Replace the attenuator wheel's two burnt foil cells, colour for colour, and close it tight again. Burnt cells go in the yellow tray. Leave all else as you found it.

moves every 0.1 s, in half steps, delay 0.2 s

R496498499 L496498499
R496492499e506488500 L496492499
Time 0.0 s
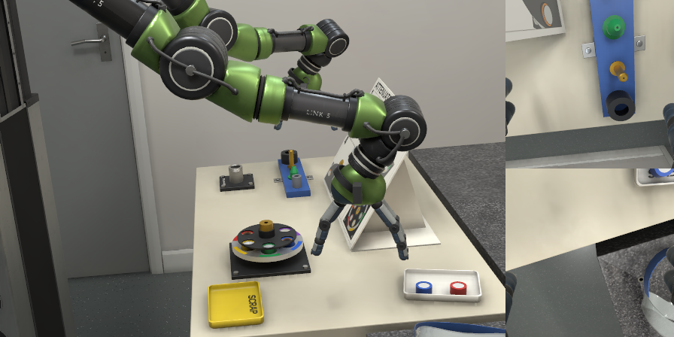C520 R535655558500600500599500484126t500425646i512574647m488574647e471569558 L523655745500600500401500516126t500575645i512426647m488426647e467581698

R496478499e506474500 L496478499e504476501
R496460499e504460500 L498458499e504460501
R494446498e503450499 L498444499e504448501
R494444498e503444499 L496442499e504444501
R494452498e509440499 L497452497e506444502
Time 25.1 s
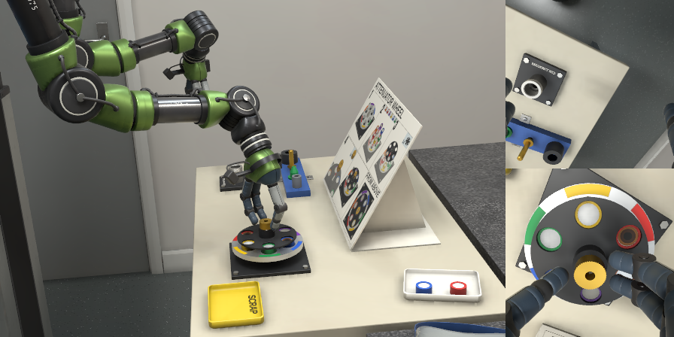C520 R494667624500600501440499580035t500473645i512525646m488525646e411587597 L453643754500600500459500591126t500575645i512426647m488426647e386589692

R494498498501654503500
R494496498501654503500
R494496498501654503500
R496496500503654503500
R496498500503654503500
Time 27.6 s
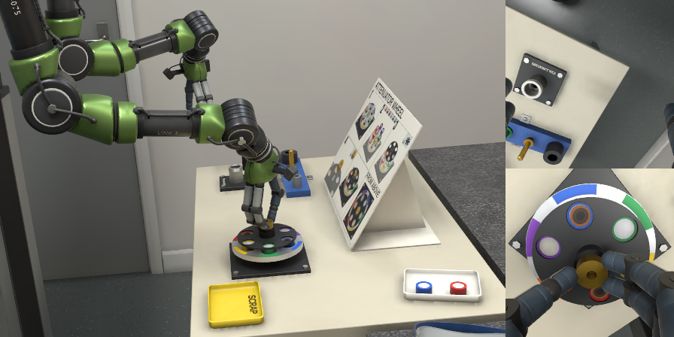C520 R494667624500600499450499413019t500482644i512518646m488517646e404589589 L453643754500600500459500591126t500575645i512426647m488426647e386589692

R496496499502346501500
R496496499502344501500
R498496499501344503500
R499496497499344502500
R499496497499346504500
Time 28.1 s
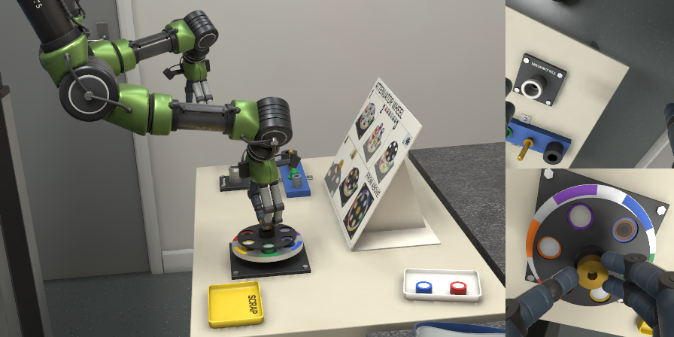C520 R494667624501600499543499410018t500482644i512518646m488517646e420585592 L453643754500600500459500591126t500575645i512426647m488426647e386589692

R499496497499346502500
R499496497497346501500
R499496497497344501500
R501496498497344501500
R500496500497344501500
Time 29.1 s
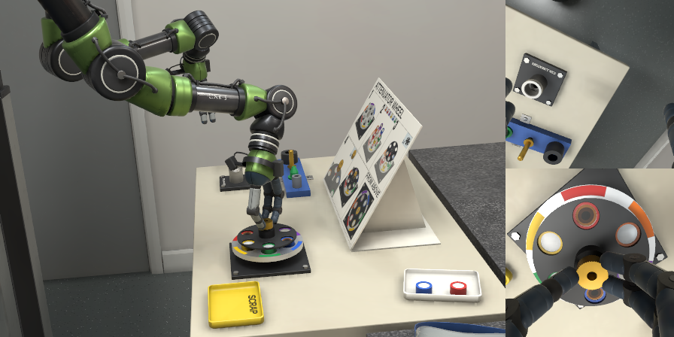C520 R494667623500600501546499589018t500482644i512517646m488517646e429579604 L453643754500600500459500591126t500575645i512426647m488426647e386589692

R499496502499344497500
R499496502499344497500
R499496502499344497500
R499496502500346496500
R499496504500360496500
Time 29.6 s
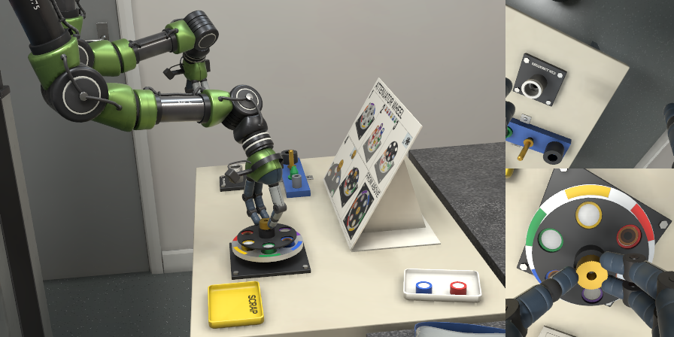C520 R495667624498600501432498573018t500482644i512517646m488517646e412586598 L453643754500600500459500591126t500575645i512426647m488426647e386589692

R499496502502374494500
R499496502502398494500
R499496502502434494500
hold
R500496500
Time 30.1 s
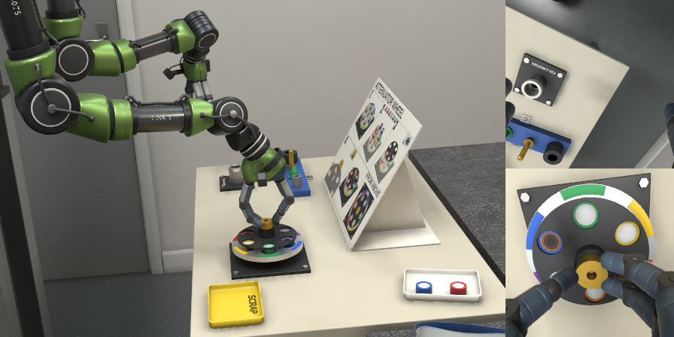C520 R495667624499600499400499496018t500482644i512517646m488516646e401589590 L453643754500600500459500591126t500575645i512426647m488426647e386589692

hold
hold
R500496500500496500500t500515494i500489496m500490496
R500498500500500500500t500506498i500495499m500496499
R498498499500528500500t500499500i500501500m500501500
R498498499500562500500t500498500i500501500m500501500
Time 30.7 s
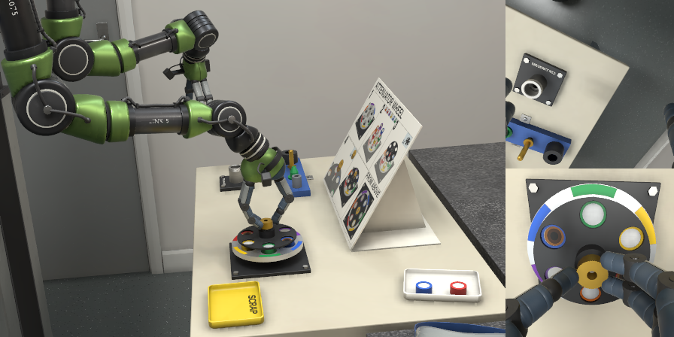C520 R495667624500600500402500482018t500482644i512518646m488517646e400589590 L453643754500600500459500591126t500575645i512426647m488426647e386589692

R496498499500594500500t500497500i500502500m500502500
R498498499500618500500t500496500i500504500m500504500
R499500497500638500500t500494500i500506500m500506500
R499498497499648497500t500493501m500506500
R499498497499654497500t500496501
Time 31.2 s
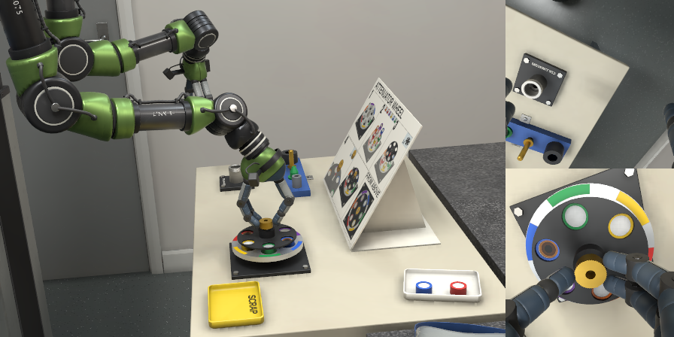C520 R494667624499600500403499525025t500478645i512521646m488520646e403589592 L453643754500600500459500591126t500575645i512426647m488426647e386589692

R497498497498654499500
R496498499499654502500t500501500i500501500
R496498499499654502500t500501500
R496498499499654502500
R494498498499654502500
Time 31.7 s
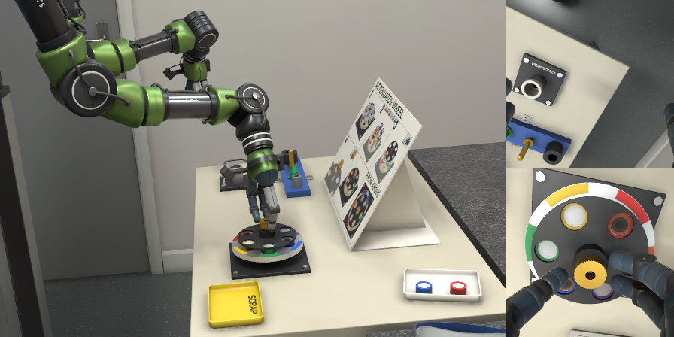C520 R494667624501600501477499597036t500472645i512526646m488525646e418584601 L453643754500600500459500591126t500575645i512426647m488426647e386589692

R494496498501654503500
R494496500503654503500
R496498500503654503500
R496498500503654503500
R497498501504654501500t500505500i500495500m500496500
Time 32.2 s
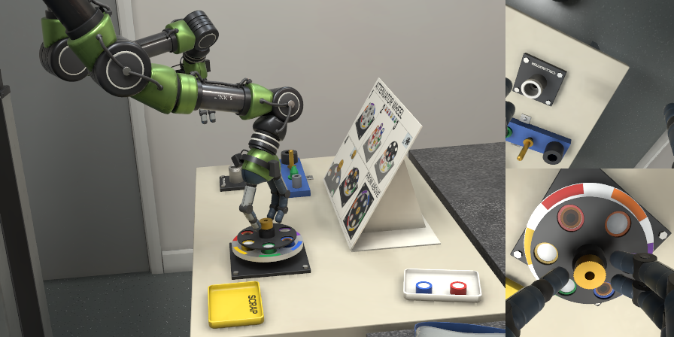C520 R494667624502600499577499564036t500473645i512526646m488526646e433578604 L453643754500600500459500591126t500575645i512426647m488426647e386589692

R496498500504654501500i500496500m500497500
R497498503504654500500t500506498i500496499m500496499
R497498503504656500500t500503500i500497500m500497500
R497498503504646500500t500504500i500496500m500496500
R497498501506604500500m500497501
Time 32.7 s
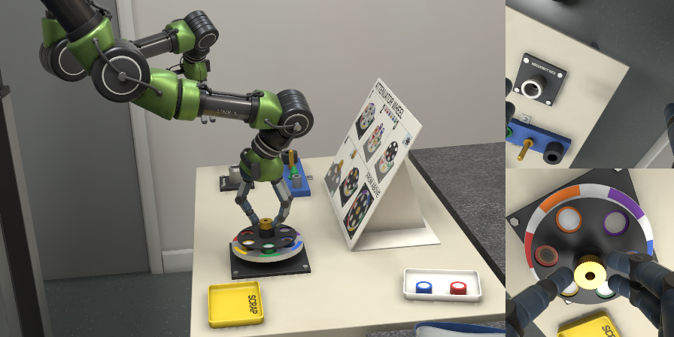C520 R494667624501600498592498460028t500478645i512522646m488523646e432579597 L453643754500600500459500591126t500575645i512426647m488426647e386589692

R497498501504548500500t500498500i500496500m500496500
R500500500503470499500t500500501i500499500m500499500
R498500499501410498500t500506498i500496499m500496499
R498498499501370498500t500511497i500493498m500494498
R496498499500354500500t500514495i500490497m500491497
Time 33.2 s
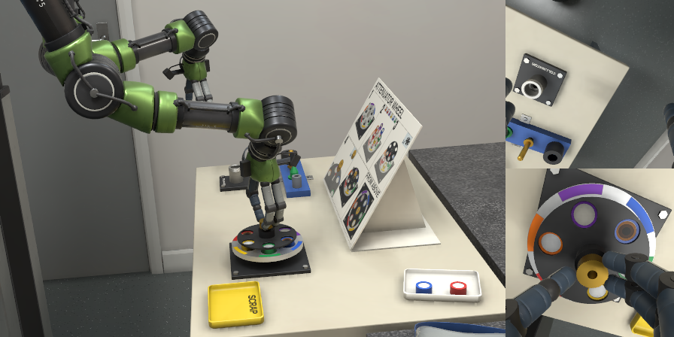C520 R494667624500600499553499415023t500479645i512519647m488519646e423584593 L452643754500600500459500591126t500575645i512426647m488426647e386589692

R498496499499350502500t500515494i500489496m500490496
R498496499499350502500t500516493i500489496m500489496
R499496497499350502500t500517492i500488495m500487495
R499496497499348502500
R501496498497348501500t500517493
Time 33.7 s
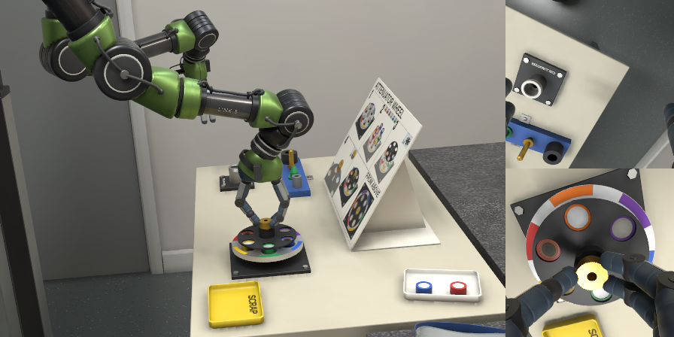C520 R494667624501600500600499497019t500482645i512517646m488518646e434578600 L453643754500600500459500591126t500575645i512426647m488426647e386589692

R500496500497348501500
R502496501498348499500
R502496501498348499500
R502496501498348499500
R502496501498348499500
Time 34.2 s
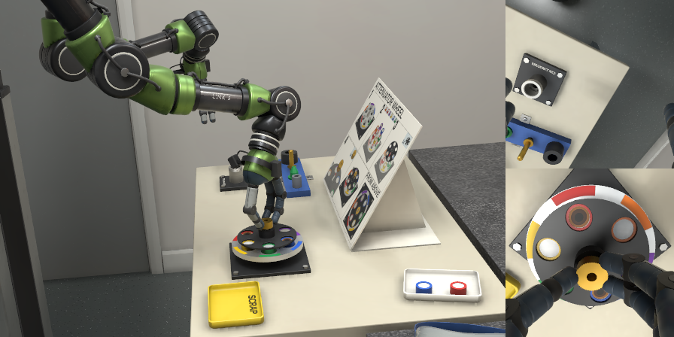C520 R494667624500600501550499587018t500482644i512517646m488517646e430579604 L453643754500600500459500591126t500575645i512426647m488426647e386589692

R501496503499348497500
R501496503499348497500
R501496503499348497500
R499496502500350496500
R499496504501360496500
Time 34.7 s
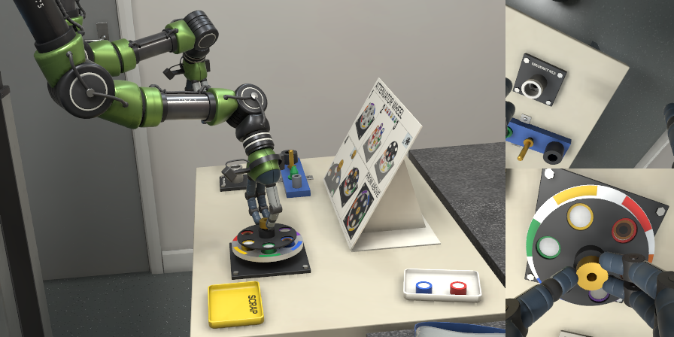C520 R494667624499600500456499590018t500482644i512517646m488517646e413586598 L453643754500600500459500591126t500575645i512426647m488426647e386589692

R499496504501372496500
R501494503501400496500
R499488502501438496500
R499488502
Rt500514494i500491497m500489496
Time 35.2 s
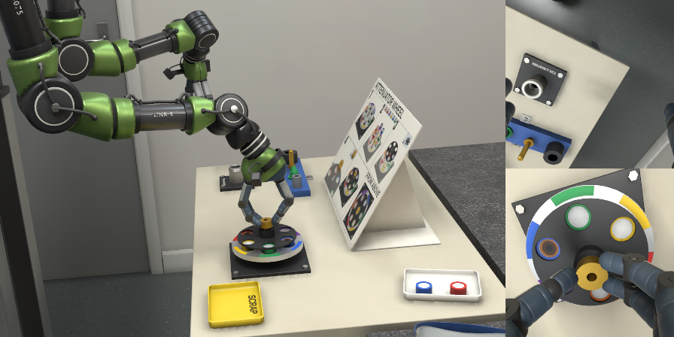C520 R495667624499600499400499504018t500482644i512517646m488517646e401589591 L453643754500600500459500591126t500575645i512426647m488426647e386589692

Rt500511496i500493498m500492497
R498498499
Rm500491497
hold
R498496499
